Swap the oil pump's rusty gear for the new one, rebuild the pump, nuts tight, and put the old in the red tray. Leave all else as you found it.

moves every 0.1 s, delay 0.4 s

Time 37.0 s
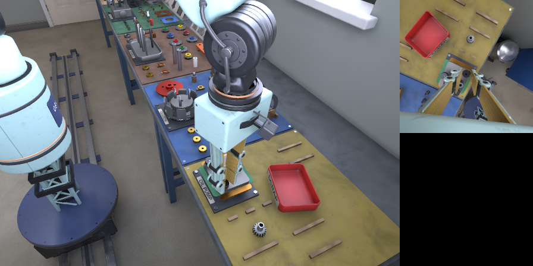C544 R513624339500600500421500438029e439456379

R500500500500542500500
R500500500500542500500
R500500500500543500500
R500500500500537500491
R500500500500509500500
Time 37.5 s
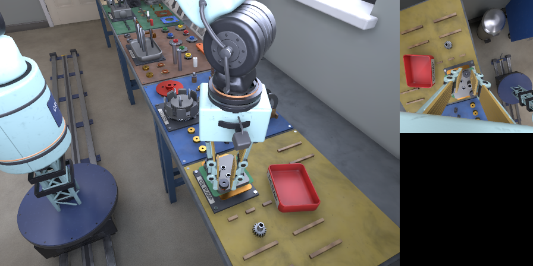C544 R513624339500600500400500510029e439456379

R500500501500477500500
R500500501500460500500
R500500501500456500500
R500500500500457500500
R500500500500457500495
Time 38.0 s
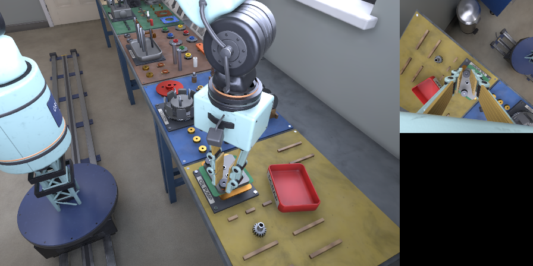C544 R513624340500600500415500553024e439456379

R500500500500458500500
R500500501500458500500
R500500501500457500500
R500500501500457500500
R500500500500458500500
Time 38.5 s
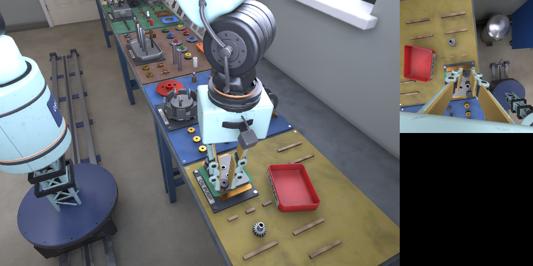C544 R513624340500600500402500479023e439456379

R499500500500458500500
R499500500500457500500
R499500500500457500500
R500500500500476501510
R500500500500509501505
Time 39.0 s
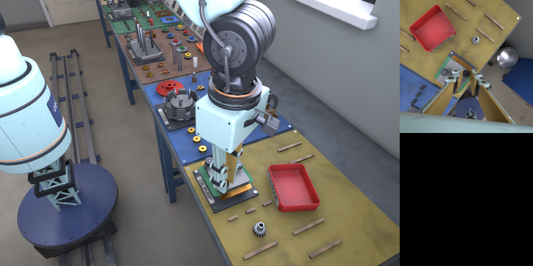C544 R513624340500600500444500417023e439456379

R500500499500533500500
R500500499500542500500
R500500499500543500500
R500500500500543500500
R500500500500543500500
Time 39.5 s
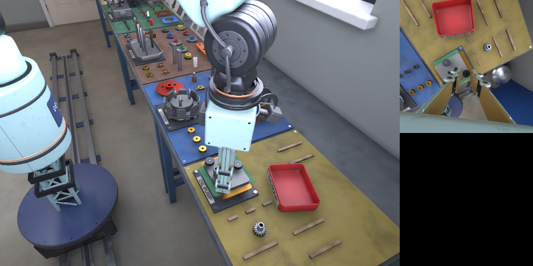C544 R513624340500600500471500404029e439456379

R500500500500543500500
R500500500500542500500
R500500500500542500500
R500500500500542500500
R500500500500543500500
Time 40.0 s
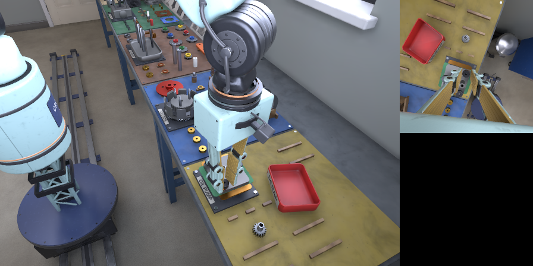C544 R513624339500600500413500451029e439456379

R500500500500543500500
R500500500500542500500
R500500500500539500500
R500500500500525500500
R500500500500510500500
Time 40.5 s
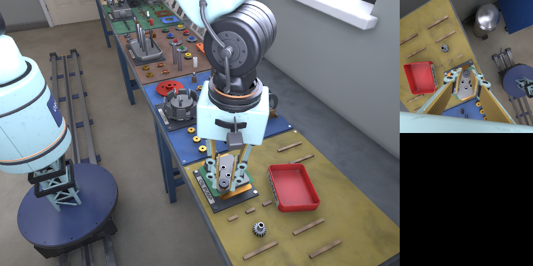C544 R513623339500600500403500525029e439456379

hold
hold
R500500500500482500492
R500500501500466500500
R500500501500458500500
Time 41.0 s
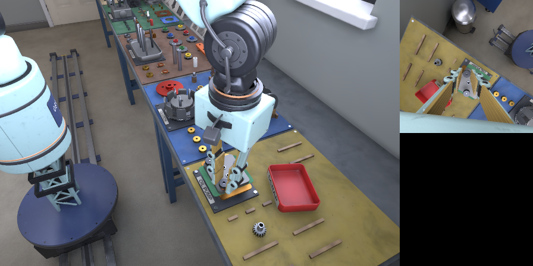C544 R513624339500600500425500566029e439456379

R500500501500457500500
R500500501500457500500
R500500501500457500494
R500500500500457500500
R500500500500458500500
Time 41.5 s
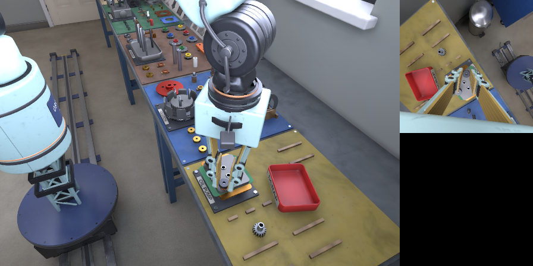C544 R513624340500600500403500525024e439456379

R500500501500458500500
R500500501500458500500
R500500501501457500500
R499500500501457500500
R499500500500457500500
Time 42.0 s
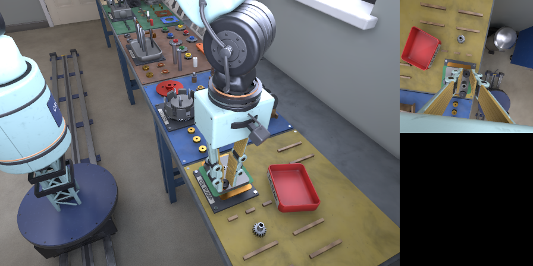C544 R513624340500600500413500451024e439456379

R499500500500458500500
R499500500500476500510
R500500500500508501505
R500500499500533501500
R501500499500542500500
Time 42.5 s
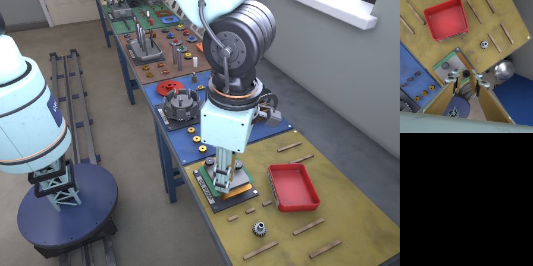C544 R513624340501600500472500404024e439456379

R500500499500543500500
R500500500500543500500
R500501500500542500500
R500500500500542500500
R500499500500542500500
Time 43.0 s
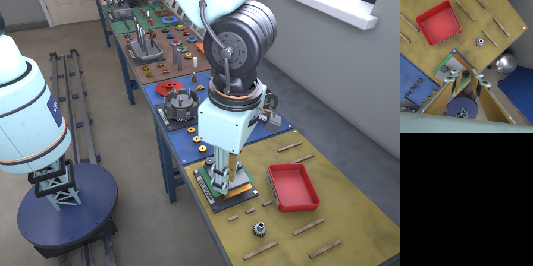C544 R513624339500600500444501417029e439456379

R500500500500542500500
R500500500500542500500
R500500500500542500500
R500500500500542500500
R500500500500533500500
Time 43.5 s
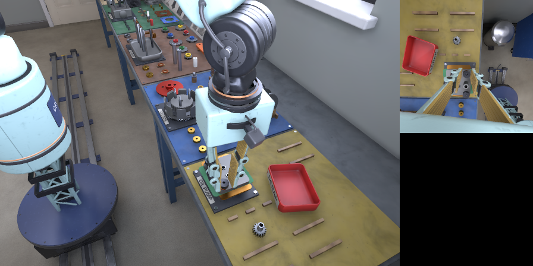C544 R513624339500600500402500479029e439456379

R500500500500517500500
hold
hold
hold
R500500501500483500492
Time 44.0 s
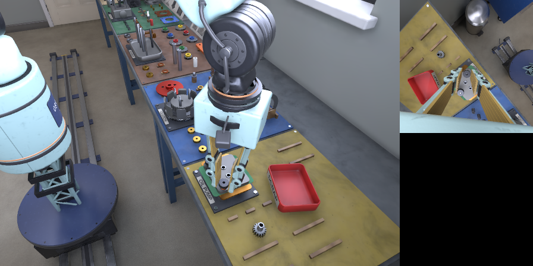C544 R513624339500600500410500544029e439456379

R500500501500466500500
R500500501500458500500
R500500500500458500500
R500500500500458500495
R500500500500458500500
R500500500500457500500
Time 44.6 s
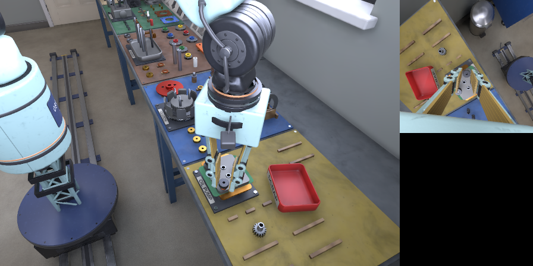C544 R513624340500600500403500524028e439456379

R500500500500457500500
R500500500500458500500
R500499500500458500500
R500499500500458500500
R500498500499458500500
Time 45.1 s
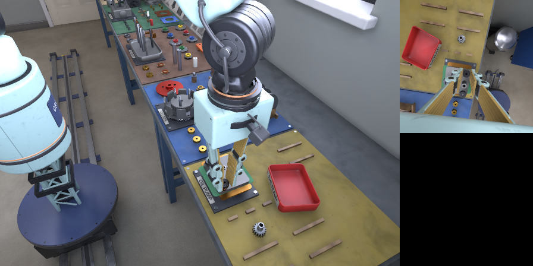C544 R513624340500600500413501450023e439456379

R500498500499461500500
R500498500500475500500
R500499500500490500500
hold
hold
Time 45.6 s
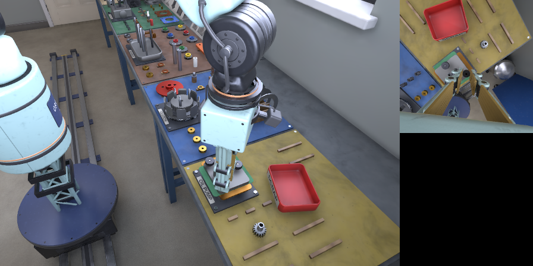C544 R513623340500600500472500404023e439456379

R500494500
R500487500
R500479500
R500478500
R500485499501502501500
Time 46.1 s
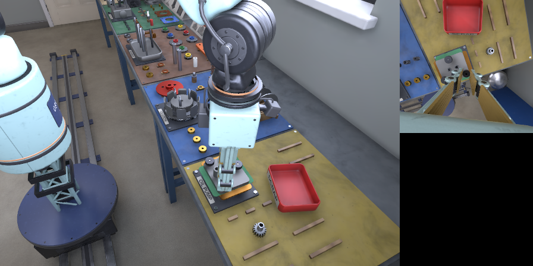C544 R513623340500600500494500400023e439455379

R501494497501506501500
R503500493500514501500
R504501489500523500500
R506500485500533499500
R507501483500539499500
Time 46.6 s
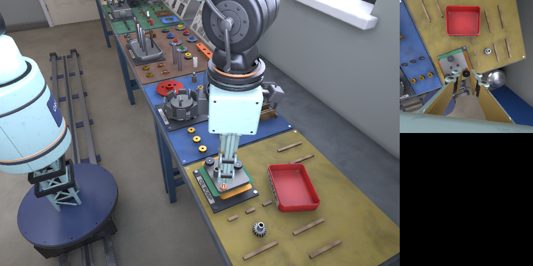C544 R513614340500600500493500400023e435451381

R508501482500541500500
R508503482499541500500
R507510483499536500500
R505520486499530499500
R503532491499519499500
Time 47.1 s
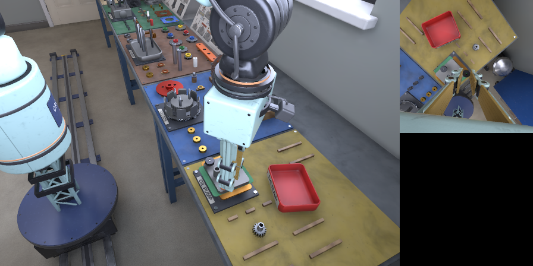C544 R515614334500600501449501414023e436454377

R501539496499510499500
R501539499
R500532500
R500521500
R500513500
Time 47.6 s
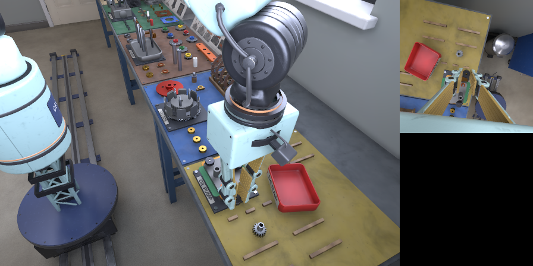C544 R519622326500600501410500456023e441462372

hold
R500502500500501500511
hold
hold
hold
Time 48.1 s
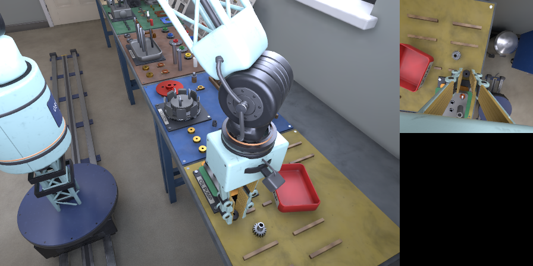C544 R519636326500600500409500458023e446469369

hold
hold
R500493501
R500484501
R500469500
R499461500
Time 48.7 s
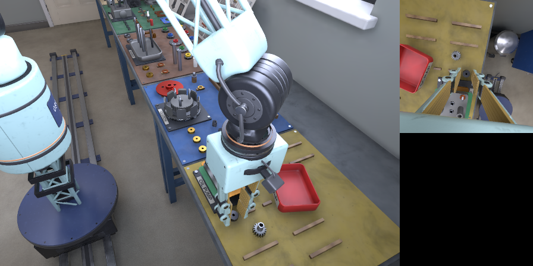C544 R519637326500600500409500459035e446470369

R498458503501502501500
R496464508501505501500
R492478520500513501500
R486489534500522501500
R481497546500530500500
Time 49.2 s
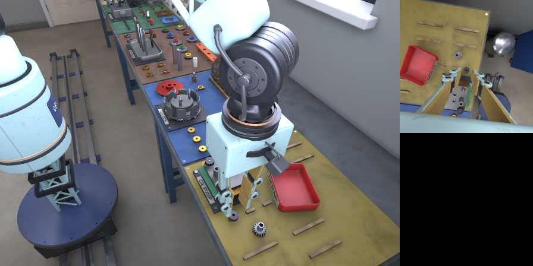C544 R518624326501600500409501459035e442463371

R478499551501535500500
R478499550501534501500
R482500544501529501500
R487506531501520501500
R492513517502511501500
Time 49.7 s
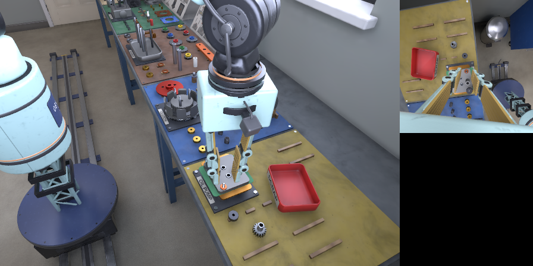C544 R512616341501600499400501494035e435452380

R498519506
R500521501502501501500
R500516500
R500509499
R500503500
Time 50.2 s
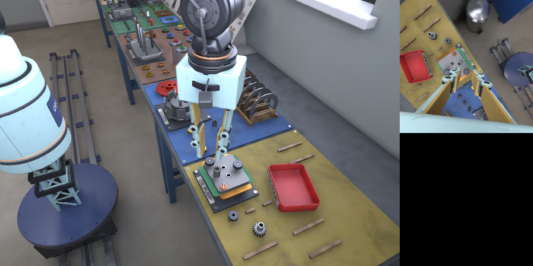C544 R505619358501600499405501532035e432445391

R500501500500500500477
hold
hold
hold
hold
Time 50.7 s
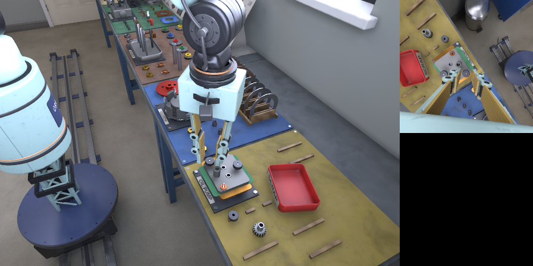C544 R505625358500600500405500532035e436449389

hold
hold
hold
R500500500500482500500
R500500500500465500500
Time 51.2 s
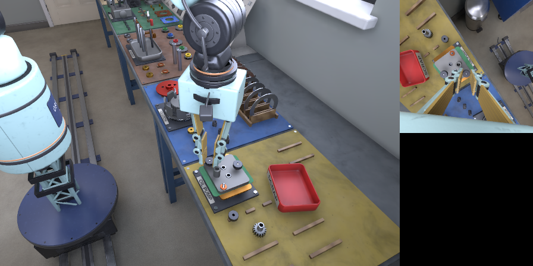C544 R505624358500600500405500532023e436449389

R500500500500456500500
R499500500500456500500
R499500500500457500500
R499500500500458500500
R499500501500458500500
R499500500500458500500
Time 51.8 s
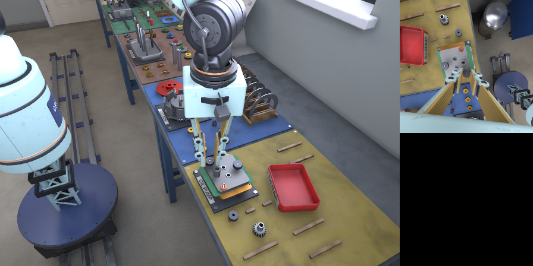C544 R505624358500600500401500485023e436449389

R499500500500458500500
R499500500500458500500
R499500500500458500500
R499500500500459500510
R499500500500482500505
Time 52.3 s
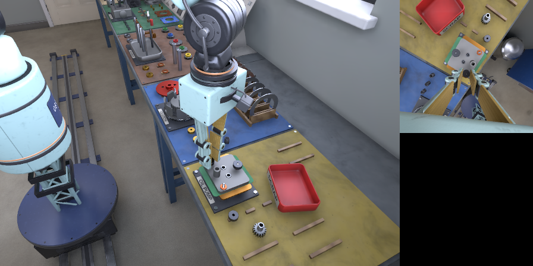C544 R505624358500600500438500421023e436449389

R499500501500515500500
R499500501500537500500
R500500501500543500500
R500500500500543500500
R500500500500543500500
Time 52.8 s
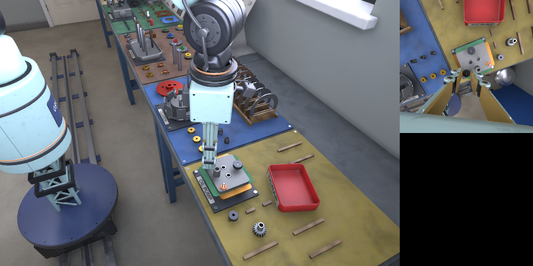C544 R505624358500600500487500401033e436449389

R500500500500543500500
R500500500500542500500
R500500500500542500500
R500500500500542500500
R500500500500543500500
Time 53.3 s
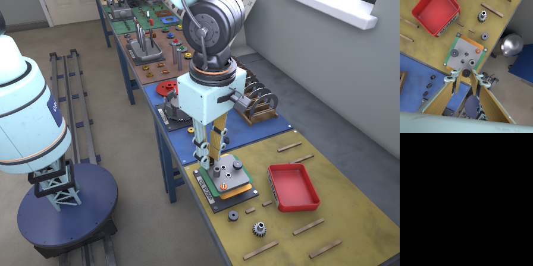C544 R505624358500600500422500437028e436449389

R500500500500542500500
R500500500500542500500
R500500500500542500500
R500500500500532500492
R500500500500502500500
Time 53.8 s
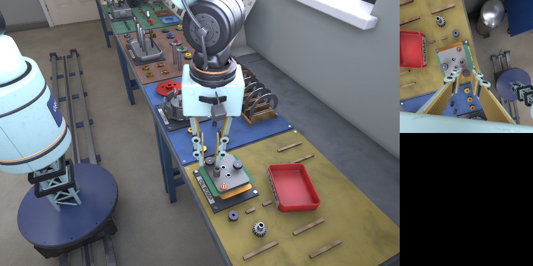C544 R505624358500600500400500508028e436449389

R501500499500473500500
R501500499500459500500
R499500500500457500500
R499500500500457500500
R500500500500457500494
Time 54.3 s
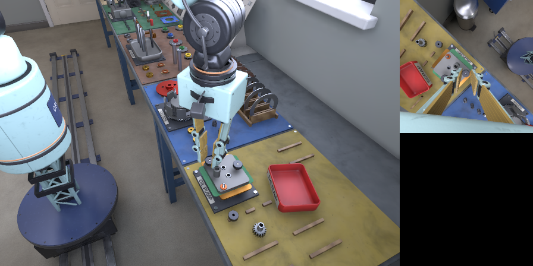C544 R505624358500600500411500546026e436449389

R500500500500457501500
R499500500500458501500
R499500500500458500500
R499500500500457500500
R499500500500457500500
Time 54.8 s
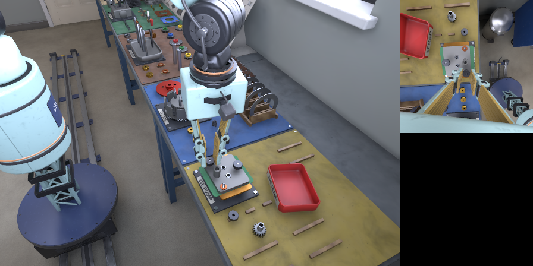C544 R505624358500600500404500471024e436449389

R499500500500458501500
R499500500500458500500
R499500500500459500510
R499500500500482500504
R500500501499514501500
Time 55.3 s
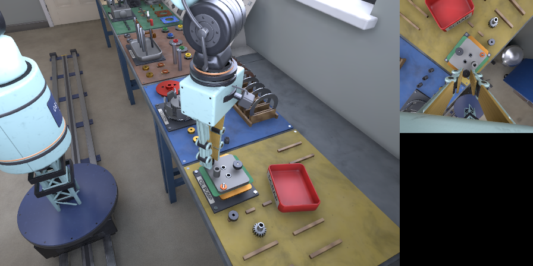C544 R505624358500600500451500413024e436449389

R500500501499536500500
R500500501500543500500
R500500500500544500500
R500500500500543500500
R500500500500542500500
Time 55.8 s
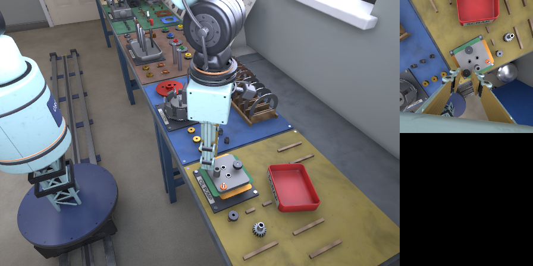C544 R505624358500600500474500403031e436449389

R500499500500542500500
R500500500500543500500
R500500500500543500500
R500500500500542500500
R500500500500542500500
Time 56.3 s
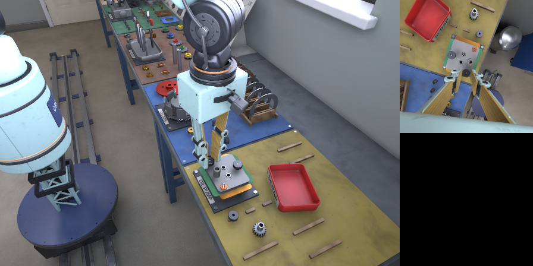C544 R505624358500600500414500449028e436449389

R500500500500543500500
R500500500500542500500
R500500500500532500492
R500500499500502500500
R500500499500473500500
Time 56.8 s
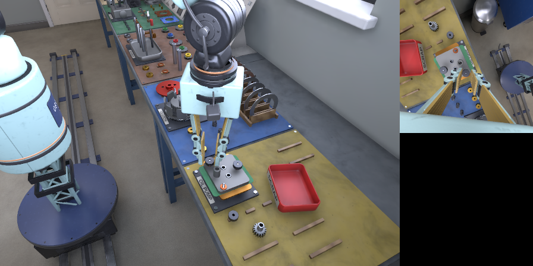C544 R505624358500600500403500523028e436449389

R500500500500459500500
R500500500500456500500
R499500500500456500500
R499500500500457500495
R499500500500458500500
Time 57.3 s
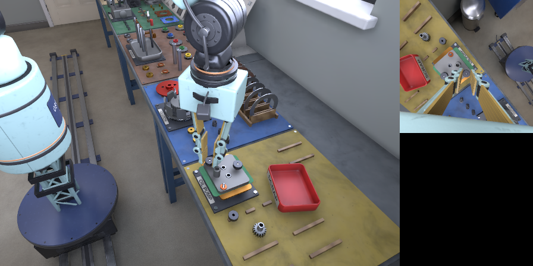C544 R505624358500600500406500533024e436449389

R500500500500458501500
R499500500500457501500
R499500500500457500500
R499500500500458500500
R499500500500458500500
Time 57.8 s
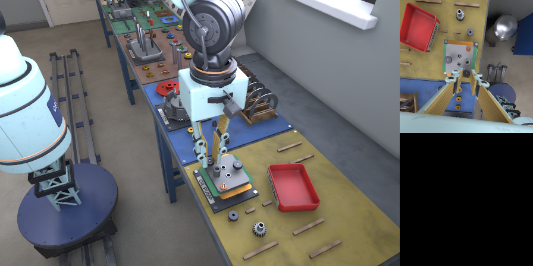C544 R505624358500600500409500458024e436449389

R500500500500457501500
R499500500500459500510
R499500500500482500505
R500500500500514500500
R501500500499536500500
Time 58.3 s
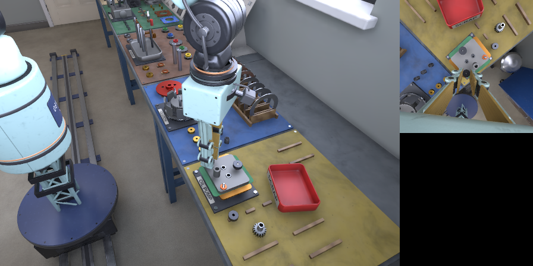C544 R505624358500600500464500407023e436449389

R500500501500543500500
R499500501500544500500
R500500500500543500500
R500500500500543500500
R500500500500543500500
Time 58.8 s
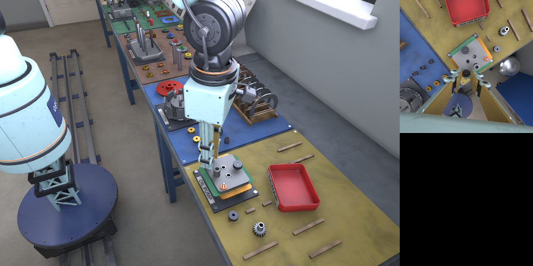C544 R505624358500600500459500409029e436449389

R500500500500542500500
R501500500500542500500
R500500500500542500500
R500500500500543500500
R500500500500543500500
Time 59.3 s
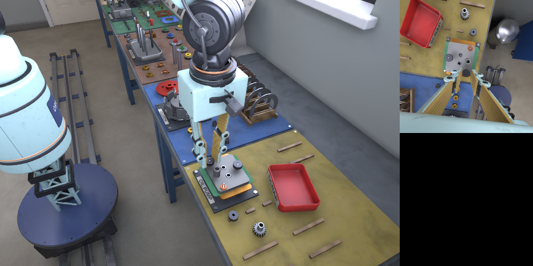C544 R505624358500600500407500463029e436449389

R500500500500542500500
R500500500500537500500
R500500500500522500500
hold
hold
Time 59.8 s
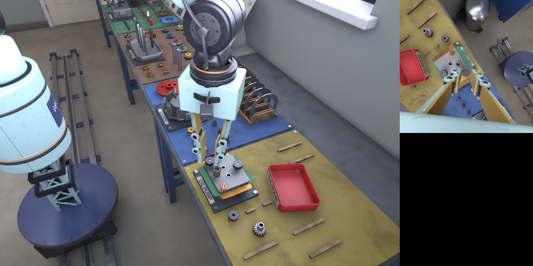C544 R505624358500600500408500538029e436449389

R500500500500483500492
R500500500500466500500
R500500499500457500500
R499501500500457500494
R499501500500457500500
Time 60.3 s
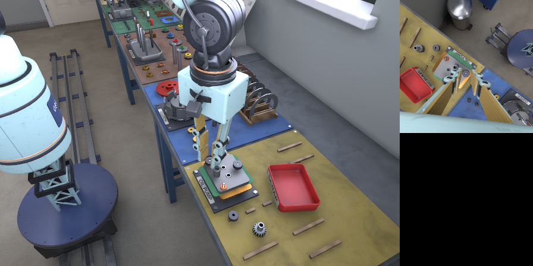C544 R505624358500600500420500560029e436449389

R500501500500457500500
R500501500500457501500
R500501500500457500500
R499501500500458500500
R499501500500458500500
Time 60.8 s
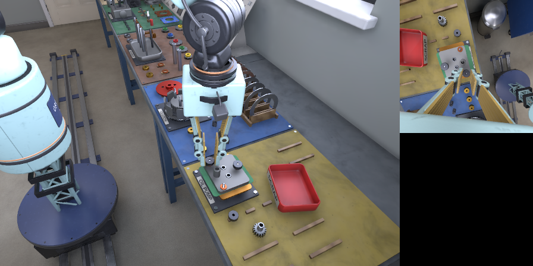C544 R505624358500600500401500490024e436449389

R500501500500457501500
R500501500500457501500
R500501500500458500500
R499501500500458499500
R499501500500476500510
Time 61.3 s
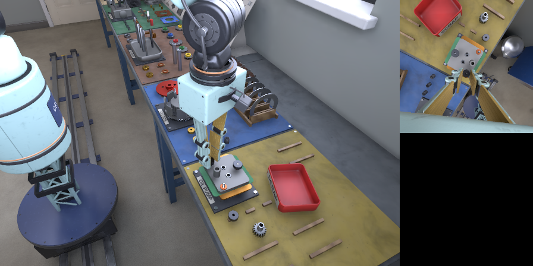C544 R505624358500600500435500424024e436449389

R499501501500508501505
R499501501500533501500
R499500501500543500500
R500500500499544500500
R500500500500543500500
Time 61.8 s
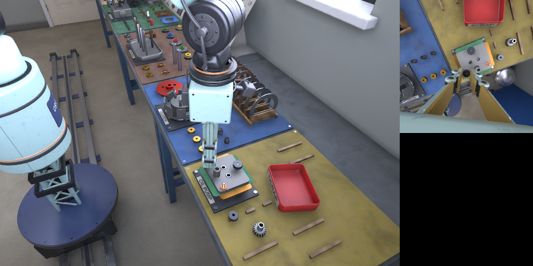C544 R505624358500600500489500401024e436449389

R501500500500543500500
R500499500500542500500
R500499500500542500500
R500500500500542500500
R500501500500543500500
